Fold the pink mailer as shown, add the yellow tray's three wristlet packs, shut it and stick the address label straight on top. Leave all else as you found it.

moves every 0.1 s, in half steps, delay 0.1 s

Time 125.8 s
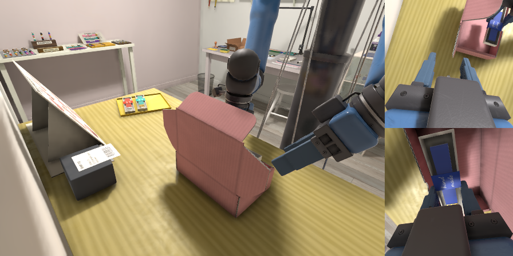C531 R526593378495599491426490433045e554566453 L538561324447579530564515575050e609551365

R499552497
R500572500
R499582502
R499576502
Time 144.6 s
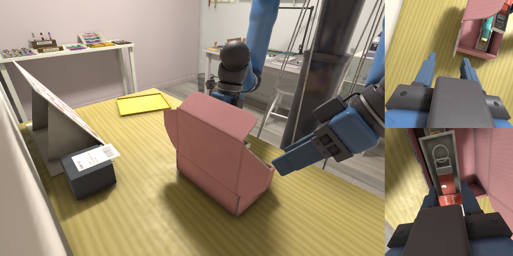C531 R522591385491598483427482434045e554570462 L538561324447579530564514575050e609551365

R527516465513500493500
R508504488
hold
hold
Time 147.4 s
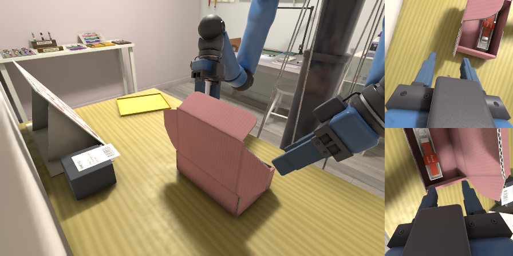C531 R507570399497587450424466445050e549572471 L538561324447579530564515575050e609551365

R398456524479502480500
R393464506487498477500
R405482478496494473500
R420496454504490471500
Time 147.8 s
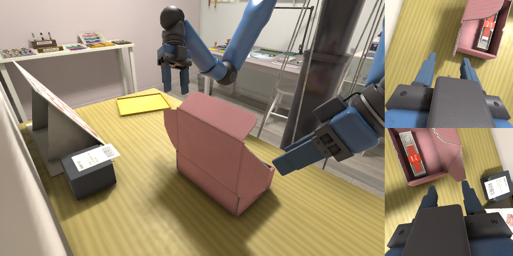C531 R487561403508579439419470450050e532567472 L538561324447579530564515575050e609551365

R445500458507490479500
R477500479503494490500
hold
hold
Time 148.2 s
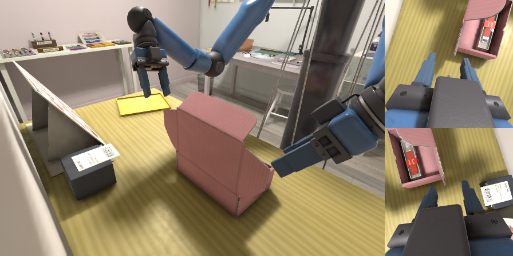C531 R474561396526578442419485444050e518555466 L537561324447579530564514575050e609551365

hold
hold
hold
R499502497
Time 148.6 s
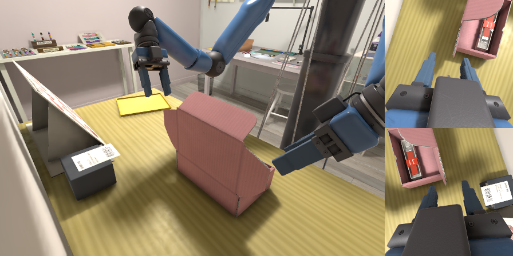C531 R474561396525577442419484444050e518556466 L538561324447579530564515575050e609551365

hold
hold
hold
R512524486506496497500 L492522516503504495500
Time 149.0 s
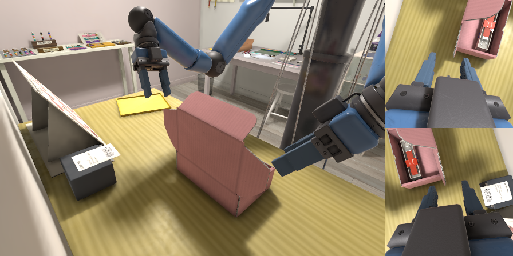C531 R474561395525578442419484444050e518556465 L538561324447579530564514575050e609551365

R523548473514490491464 L483548529507508490464
R526556471514488489500 L476556533509512487500
R524550474514488491460 L478552529510512485460
R515528485507494495460 L488530519507508490460
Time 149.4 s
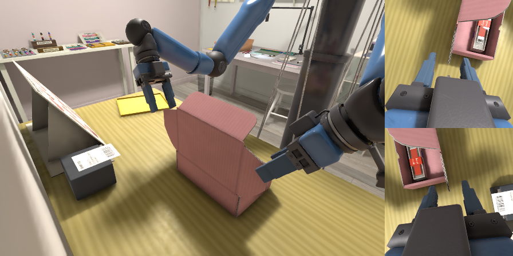C531 R479571390534580451422495437050e519555462 L534570330456581538570505571048e606551367

R506508497503498499460 L497508505501502498460
R503498504500500500469
L504498502500500500500
L502498501
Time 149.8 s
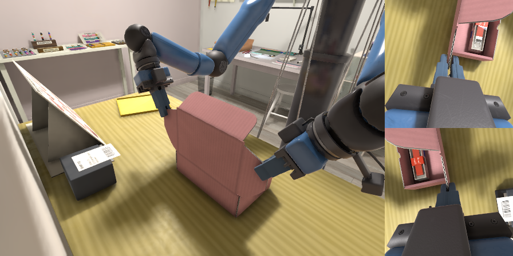C531 R480573389536581454423497436002e520554460 L533573332459582540572502570010e604550368

hold
hold
R502500501500504500500 L501498503500496500500
R511498506504522497500 L507498508505476496500
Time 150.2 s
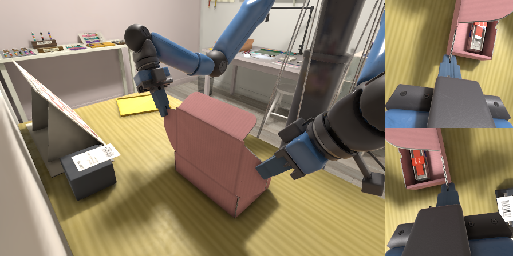C531 R480573389536581454423498436002e520554460 L533573332459582540571502570002e604550368

R520498513510546494500 L513498518506452492500
R531498514509570496500 L518498530504430493500
R538500513506588501500 L517498538500414496500
R544500507505594503500 L509498543497408496500
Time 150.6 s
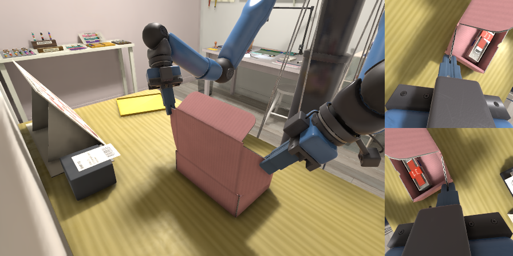C531 R484573391522582447407503465002e527561465 L535573335450582527544497590002e610559375

R543500500504594500500 L502498544496406498500
R540502492504592502500 L494500542496406500500
R539502486501592503500 L491502540496408503500
R538504483495588504500 L487504538495412506500
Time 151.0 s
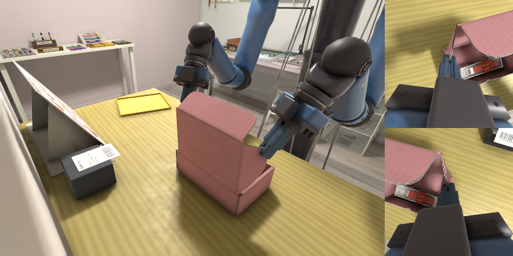C531 R494573391475583449411500545002e547572471 L536573345448583480463499593002e617570395

R537508485489580508500 L490508537491420513500
R537520503476550519500 L507520535482450527500
R537534524466518532500 L526532533469482538500
R536542534462504539500 L535542532463496542500
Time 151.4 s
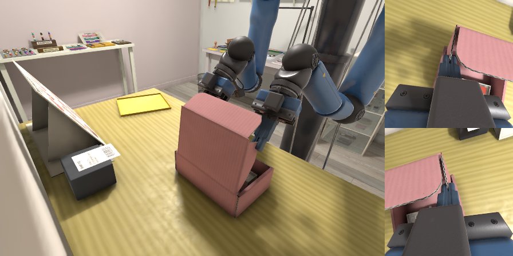C531 R501575389445573460441501581002e560575474 L535575352455574450425499566002e622575409

R533546533462500539500 L535546529461500541500
R525546526465498538500 L529544522464502540500
R517544520469498534500 L522544514467502533500
R512542515474498529500 L516540508469502529500
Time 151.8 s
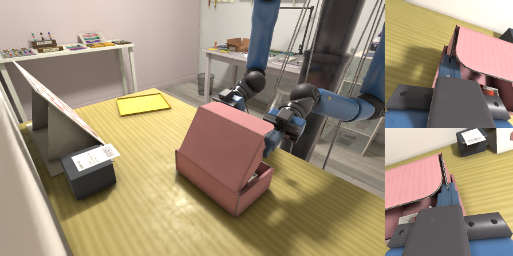C531 R509585396426534442440506580002e572578504 L543584359435535432426493567002e653578422

R509536514480496526500 L512534506475504523500
R505526512488494519500 L508526506481504515500
R503514506495496509500 L505512503490502506500
hold
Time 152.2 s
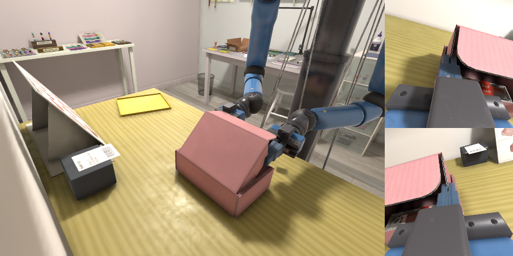C531 R510591399424512436436505577002e574577513 L545591361430513430429494570002e662577425

L498500499
L498500499500500500500
hold
hold
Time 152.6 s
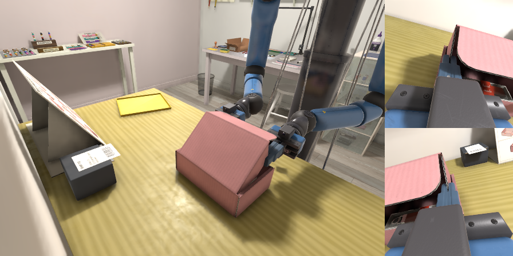C531 R510591399424512436436505577002e574577513 L545591361430512430429494570002e663577425

R500502500501500498525
hold
hold
hold
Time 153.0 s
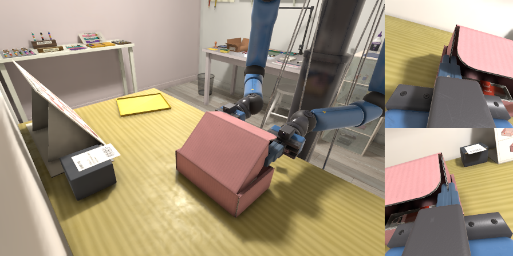C531 R510591399424512437437505577002e574577513 L545591361430513430429495570002e663577425

hold
hold
hold
hold
R502498505505498496500
